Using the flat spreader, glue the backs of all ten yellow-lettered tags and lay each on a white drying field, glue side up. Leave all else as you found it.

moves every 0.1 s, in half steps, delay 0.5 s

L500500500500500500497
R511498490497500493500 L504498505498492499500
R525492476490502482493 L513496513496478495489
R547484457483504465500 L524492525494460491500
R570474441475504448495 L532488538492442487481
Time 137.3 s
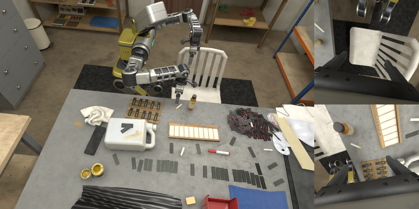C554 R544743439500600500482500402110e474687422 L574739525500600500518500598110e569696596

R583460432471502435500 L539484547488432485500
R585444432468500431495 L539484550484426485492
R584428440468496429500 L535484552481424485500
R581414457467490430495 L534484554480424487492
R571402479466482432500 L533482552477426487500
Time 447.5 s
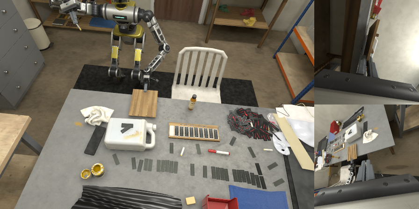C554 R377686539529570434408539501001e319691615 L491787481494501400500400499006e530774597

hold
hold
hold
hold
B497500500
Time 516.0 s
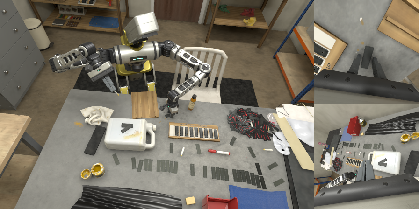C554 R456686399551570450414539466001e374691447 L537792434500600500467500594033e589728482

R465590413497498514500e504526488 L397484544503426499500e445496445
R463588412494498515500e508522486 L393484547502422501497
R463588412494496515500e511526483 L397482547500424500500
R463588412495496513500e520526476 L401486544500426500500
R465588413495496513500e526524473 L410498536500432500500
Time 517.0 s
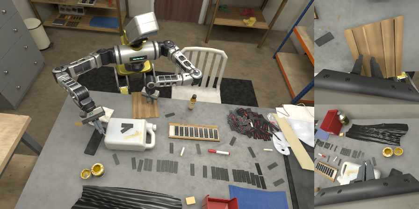C554 R441724361539576448411518459001e376706441 L501778449500600500406500534023e569725463

R488552464497500505500
R495542484 L500500500
R500524496
hold
hold
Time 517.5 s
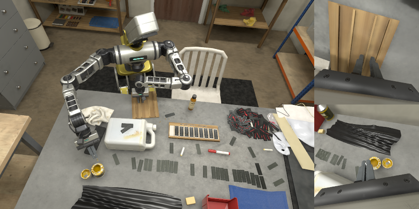C554 R431750336530579446411503454001e387714432 L483783454500600500401500489020e556729456

hold
hold
hold
R500498500
hold
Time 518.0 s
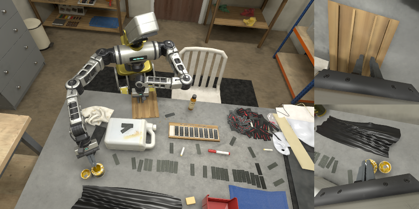C554 R429759331528579446411500454001e392719430 L483783454499600500401499489020e556729457

R500498500
hold
hold
L502516501
L502530501
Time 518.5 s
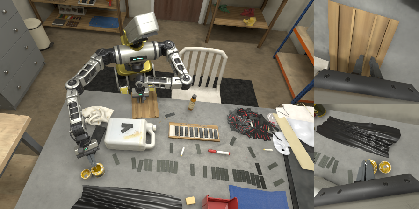C554 R430759331528579446411500454001e392718430 L483783454499600500401499489020e556729457

L502534501501500498500
L503530499
L500518500
L500506500
hold
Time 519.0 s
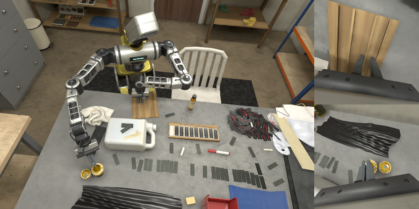C554 R429759331528579445411500454001e392718430 L484784454499600500401499489020e556730457

L500500500500500500491
hold
hold
hold
L500500500500500500489
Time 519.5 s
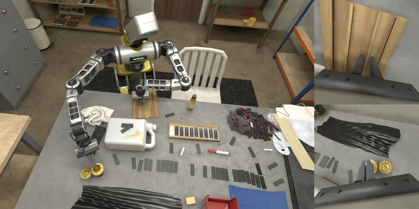C554 R430759331528579446411500454001e392718430 L484790454500600500401500489020e556733457

hold
hold
hold
L499500502500512500500
L496500503500526500500
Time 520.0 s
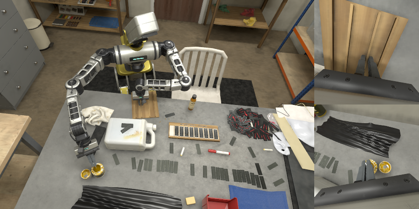C554 R430759331528579446411500454001e392718430 L484791454500600500401500489011e556733457

L495500504500536500500
L495500504500542500500
L496500507500544500500
L497500505500544500500
L498500504500542500500
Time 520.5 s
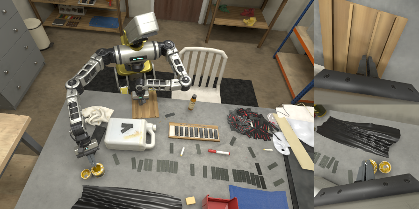C554 R430759331528579446411500454001e392718430 L484791454500600500400500490006e556733457

L498500504500542500500
L502500505500544500500
L503500506500544500500
L506500506500544500500
L508500507500544500500
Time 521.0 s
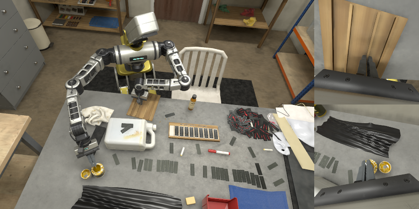C554 R430759331528579446411500454001e392718430 L483791456500600500405500531006e555731457

L509500505500542500500
L510500503500542500500
L510500503500544500500
L510500503500544500500
L510500503500542500500
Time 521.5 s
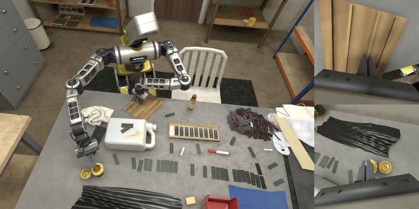C554 R430759331528579446411500454001e392718430 L483791457500600500425500566006e555730456

L512500499500542500500
L514500491500544500500
L516500483500544500500
L518500476500544500500
L521500470500542500500
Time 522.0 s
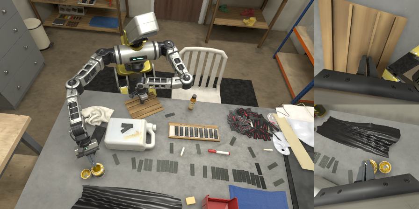C554 R430759331528579446411500454001e392718430 L486791458500600500458500591006e557728457

L518500471500538500500
L513500475500530500512
L508500486500516500500
L503500495500506500500
hold
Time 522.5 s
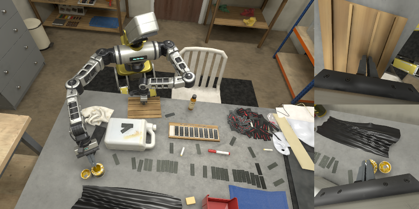C554 R430759331528579446411500454001e392718430 L489791456500600500494500600006e561726458

L500498500
L500486500
L500472500500500500505
L500466500
L499468502
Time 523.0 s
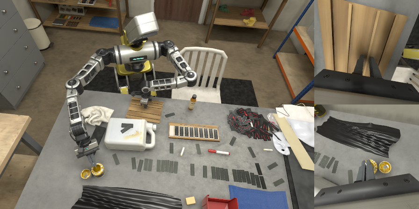C554 R430759331528579446411500454001e392718430 L493791450500600500520500598018e564724459

L500480500
hold
hold
hold
R500514500 L521500495500492504500
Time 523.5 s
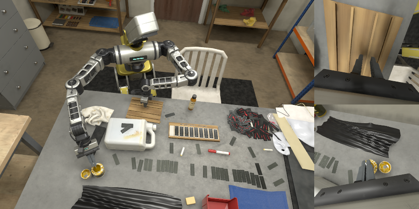C554 R430759331528579446411500454001e392718430 L493786450500600500521500598023e564722459

R500532500 L546502486499484511503
R500548500e499514502 L576502477498476517500e586504560
R499554502 L599502469498468520503e604506586
R499548502 L615502464498464524500e606510607
R502538501 L619504464500462525500e593508614
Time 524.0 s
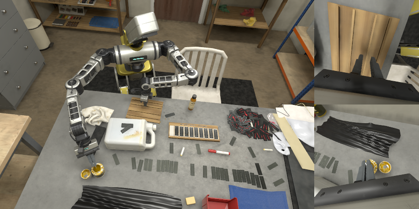C554 R430759331528579446411500454001e392718430 L493783450500600500521500598023e564720459

R500522500 L618504466500462525500
R500504500 L610500464498464521504
R500496500 L587500474498472517500
L558500481499482511500
R500498500 L530500491500492504500
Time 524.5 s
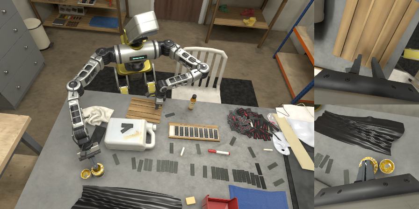C554 R429771331528579445411500454001e392722430 L515783444484599497496503600029e587722479

hold
R500496500
L498500499500500500500
hold
R500498500
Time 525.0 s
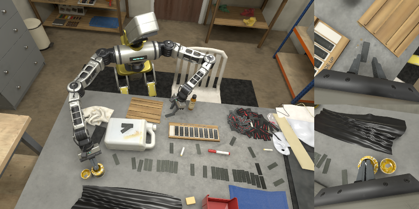C554 R429773331528579445411500454001e392724430 L541784436468594489468500595033e600724501

hold
R500498500
R500498500
hold
hold
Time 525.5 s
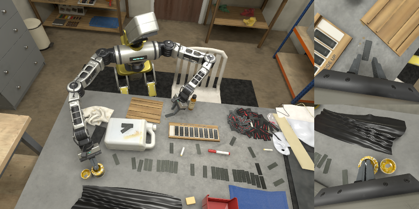C554 R430772331528579445411500454001e392723430 L542784436468594489467500594033e600724501

hold
hold
R500498500
hold
R500498500
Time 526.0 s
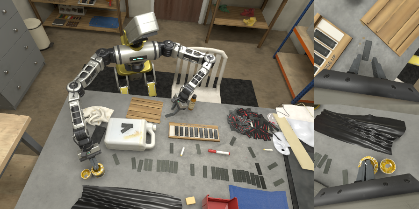C554 R430772331528579446411500454001e392723430 L542784436468594489467500594033e600724501

R500498500
R500496500
hold
R500498500
R500498500
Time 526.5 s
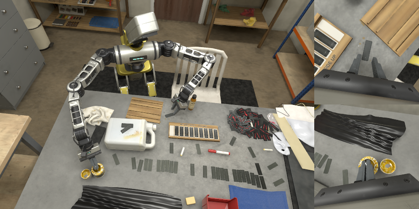C554 R430772331528579446411500454001e392723430 L542784436468594489467500594033e600724501

R500496500
hold
R500498500
R500498500
hold
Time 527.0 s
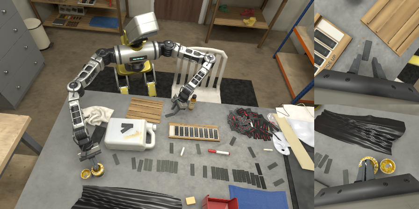C554 R430771331528579446411500454001e392723430 L542784436468594489467500594033e600724501

R500498500
R500498500
R500496500
hold
R498498499
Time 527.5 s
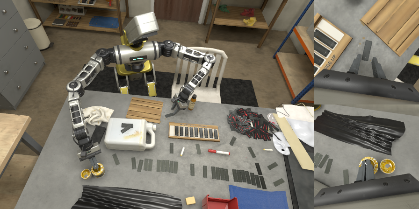C554 R430770331528579446411500454001e392723430 L542784436468594489467500594033e600724501

R498498499
R500498500
R502494501
R500476500
R501454503
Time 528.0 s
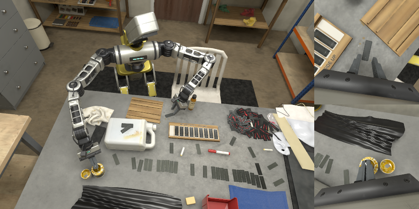C554 R430770331528579445411500454001e392722430 L542784436468594489467500594033e600724501

R509432512501500498500
R523422524502500496500
R542428543502500492500
R560444562504502488500e465472522
R577460580505504487500e469474520
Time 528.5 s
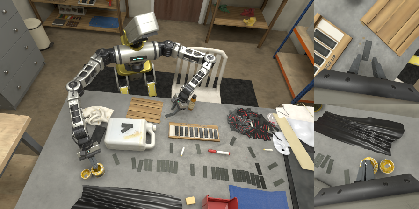C554 R430768331528579446411500454001e391721430 L542784436468594489467500594033e600724501

R590472594506504485500e472484519
R594486599505504482500e479492514
R596494600505504482500e489494508
R597500602507504483500e499494502
R597500602507502483500
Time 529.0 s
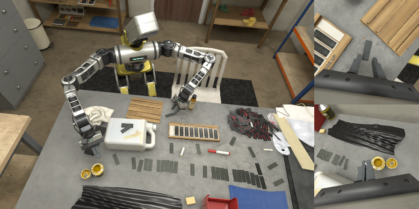C554 R438749340532578446411506455001e385714433 L542784436468594489467500594033e600724501

R598500601507502483500 L500500500
R596500600507504483500
R595500601507504483500
R596500600505504482500e546498475
R594502596505504482500e558496472
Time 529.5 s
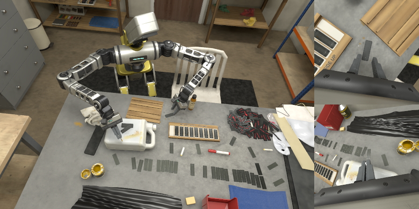C554 R463745367541575448411521460001e381710436 L542784436468594489467500594033e600724501

R588506593507504483500e567498473
R580524584506504485500
R571546575506504485500
R560574562506504485500
R549594552504502484500
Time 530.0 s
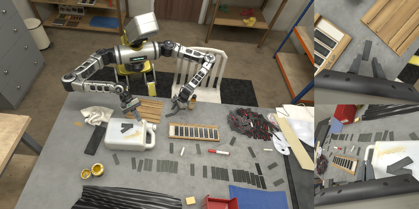C554 R487744392550571450414535464001e390710431 L542784436468594489467500594033e600724501

R543604546504502484500e539590499
R540602544504504484500e540588506
R533580536502504488500
R522554523502502492500
R509528512
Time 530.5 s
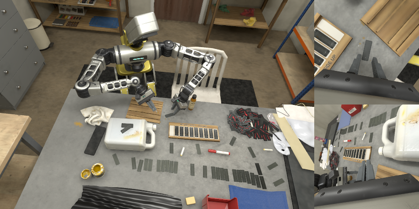C554 R509752416558565451419549469001e408717425 L542784436468594489467500594033e600724501

hold
R500500500
hold
L500502500
R504500500 L498516499
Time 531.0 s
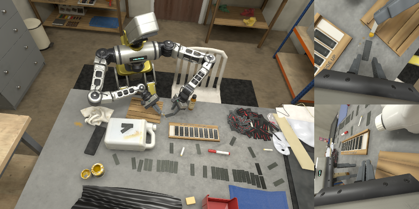C554 R519776427565559451425561474001e418738426 L542784436468594489467500594033e600724501

R511500501 L496530498
R516502504 L498532499
R519502506 L500526500
R526502507e525500500 L501516498
R529502509e530500500 L500510500500500500495
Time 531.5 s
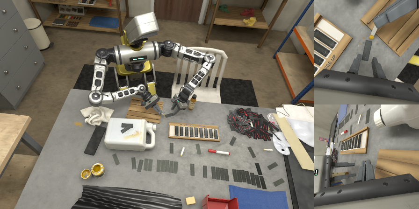C554 R520779428565558452425561474001e418740426 L542784436468594489467500594033e600724501

R527500508e527502501
R523502508501498498500e521504502 L500502500500500500495
R518500505
R512502502 L500500500500500500497
R506500501
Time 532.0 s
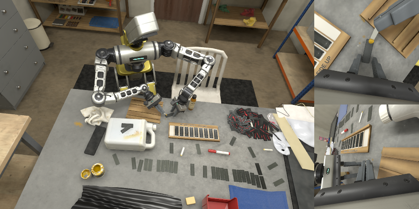C554 R524779429565559452425561474001e423740427 L541791435468594489467500594033e599727500

hold
L500500500500498500490
L500500500500498500490
L500500500500500500490
hold
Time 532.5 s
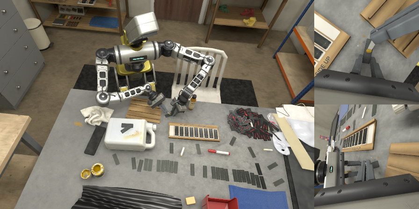C554 R531779431566558452426562473001e429741427 L541791435468594489467500594024e599727500

hold
R512506504
R523510508 L500502500
R527510510
R525506509
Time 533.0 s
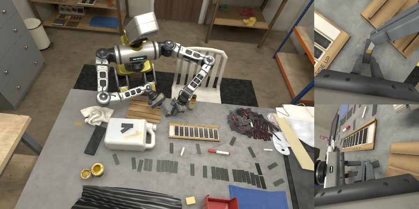C554 R531779431566558452426562473001e429741427 L541791435468594489466500594023e599727500

R523504508 L500502500
R517504507e520500504
R500506500e503494499
R482506495
R469506490
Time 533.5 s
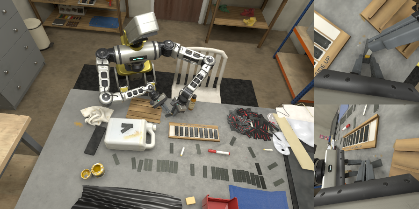C554 R535781432566558452426562473001e433743428 L541791435468594488466500594023e599727500

R466504486
R466504486
R466504486
R466504486
R465504488e471490495
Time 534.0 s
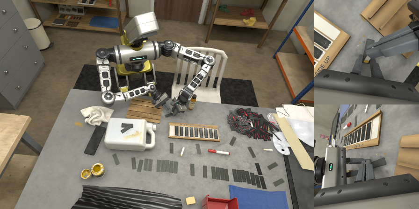C554 R537781433566558452427562473001e435743429 L541791435468594488466500594023e599727500

R467504489e469488495
R468504487e471492498
R473504490
R483504493
R500504500
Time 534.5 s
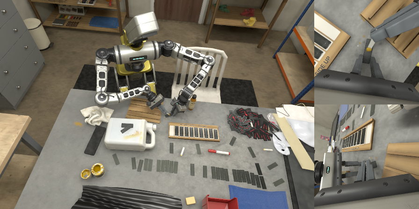C554 R529781430567557453427563473001e425743427 L541791435468594488466500594023e599727500

R514504503
R526504507
R533504511
R534504514e540502501
R535506515e540500501
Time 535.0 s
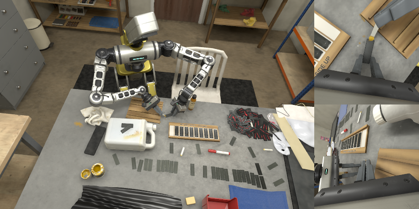C554 R522781428567557453427563473001e418741427 L541791435468594488466500594023e599727500

R535506515
R535506515
R535506515
R535506515
R530506512
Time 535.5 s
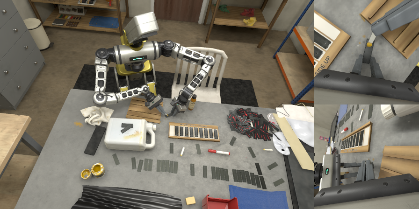C554 R527781429566558452426562473001e425742427 L541791435468594488466500594023e599727500

R522506510
R503506504
R486506497e484496496
R474506493e476492494
R467506489
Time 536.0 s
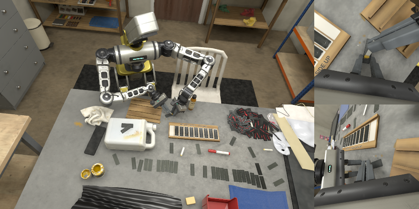C554 R535781432566558452426562473001e434743428 L542791436468594489466500594023e599727500

R466504486
R465504485
R466504486
R467504489
R467504489e472490496
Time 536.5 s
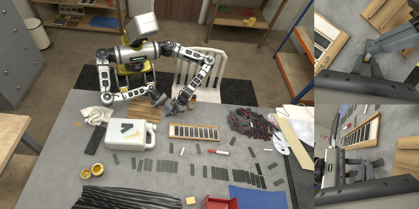C554 R535781432567557452427563473001e433743428 L541791436468594488466500594023e599727500

R470504488e474490497
R476504489e480492498
R483504493
R491504495
R495504497
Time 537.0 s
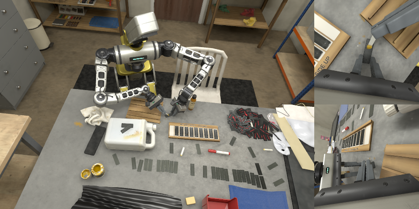C554 R526781429567557453427563473001e423742427 L541791435468594488466500594023e599727500

hold
hold
hold
R506504501
R516504504
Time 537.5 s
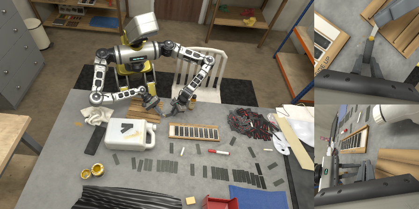C554 R522781428567557453427563473001e418741427 L541791435468594489466500594023e599727500

R527504508
R535506512
R534506514
R535506515e539502503
R537506515
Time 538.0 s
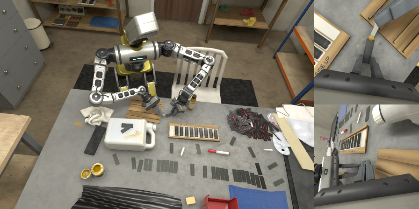C554 R521781428566557452427563473001e418741427 L541791435468594489466500594023e599727500

R537506515
R535506515
R534506514
R532506513
R525506509
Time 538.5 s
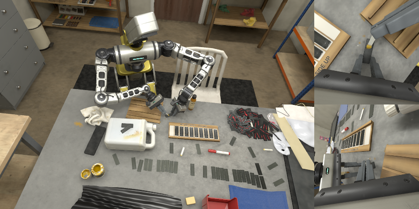C554 R529781430566558452426562473001e427742427 L542791436468594489466500594023e599727500

R505506503e507494499
R486506497
R473506492
R467506489501500503500
R466506486
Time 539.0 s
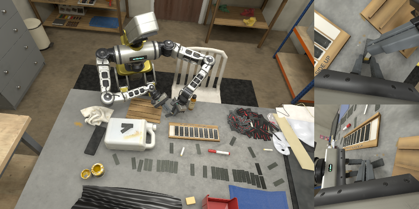C554 R536781433566558451426562473001e435743429 L542791436468594489466500594023e599727500

R466506486
R466506486
R466506486e471490495
R466506486e471488495
R468504487e472490496
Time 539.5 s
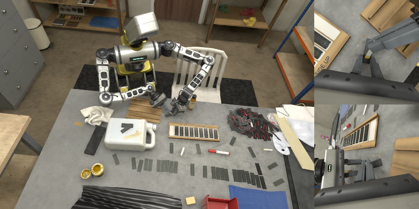C554 R534781432567557452427563473002e431743428 L541791435468594488466500594023e599727500

R472506489e476494498
R481506492
R498504499
R513504505
R526504507
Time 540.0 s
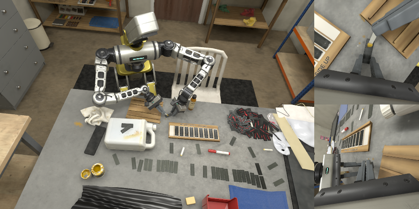C554 R525781429567557453427563473002e422742427 L541791435467594488466500594023e599727500

R533506511
R535506512
R535506515e539502503
R535506515e541500504
R537506515
